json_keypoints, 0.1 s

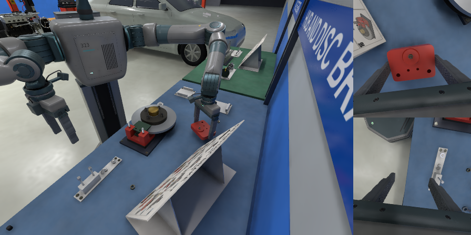R 420 -269 179, 0 0 -100, 92 39 0, 90. L 616 275 51, 0 0 -100, -99 16 0, 112. Base. Camera 1006 -225 607, -60 50 -62, 62 78 2
{"right": {"points": [420.1, -269.3, 299.2, 369.4, -290.7, 179.4, 470.1, -247.6, 179.1]}, "left": {"points": [615.8, 275.1, 170.6, 550.6, 285.3, 50.7, 680.6, 264.3, 50.5]}, "base": [0.0, 0.0, 0.000]}

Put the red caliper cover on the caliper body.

{"right": {"points": [419.6, -269.7, 299.2, 369.0, -291.2, 179.3, 469.7, -248.1, 179.1]}, "left": {"points": [592.9, 235.0, 216.8, 541.5, 268.0, 96.9, 643.3, 201.4, 96.7]}, "base": [-0.1, 0.0, 0.000]}
